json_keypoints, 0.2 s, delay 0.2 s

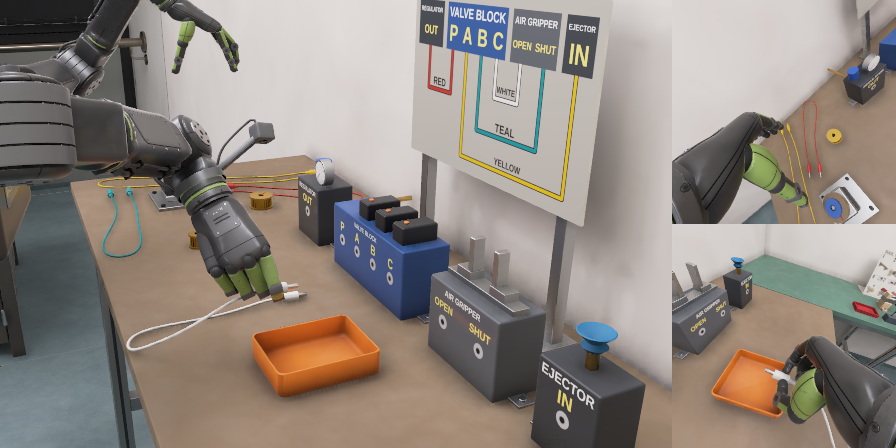R 438 -335 105, 39 4 -92, 10 -100 0, 2, tips 18 34 106, 18 57 108, 6 45 63, -10 43 56, -22 41 51. L 428 373 287, 0 0 -100, -100 0 0, 96, tips 15 12 123, 21 -106 124, 4 -106 125, -13 -107 122, -28 -104 102. Base. Camera 302 -1130 508, 24 90 -36, 97 -26 0
{"right": {"points": [391.3, -340.1, 215.2, 436.5, -324.4, 104.6, 438.7, -346.2, 104.6], "thumb": [18.1, 34.0, 106.0], "index": [18.4, 57.1, 107.6], "middle": [6.3, 44.7, 63.2], "ring": [-10.2, 42.6, 56.5], "little": [-22.3, 41.4, 51.0]}, "left": {"points": [428.5, 373.0, 407.2, 370.5, 372.8, 287.2, 486.5, 372.8, 287.1], "thumb": [15.0, 12.0, 123.1], "index": [21.1, -105.6, 124.2], "middle": [4.0, -106.2, 125.3], "ring": [-12.6, -106.9, 121.5], "little": [-28.2, -104.4, 102.2]}, "base": [0.0, 0.0, 0.000]}

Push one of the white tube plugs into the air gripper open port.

{"right": {"points": [465.1, -386.8, 186.8, 510.4, -371.5, 76.3, 512.9, -391.4, 76.4], "thumb": [19.1, 47.9, 99.1], "index": [21.4, 43.1, 98.6], "middle": [6.3, 45.5, 62.4], "ring": [-10.2, 43.6, 55.5], "little": [-21.8, 41.4, 51.8]}, "left": {"points": [430.7, 374.9, 405.8, 372.5, 374.7, 285.9, 488.5, 374.8, 285.8]}}
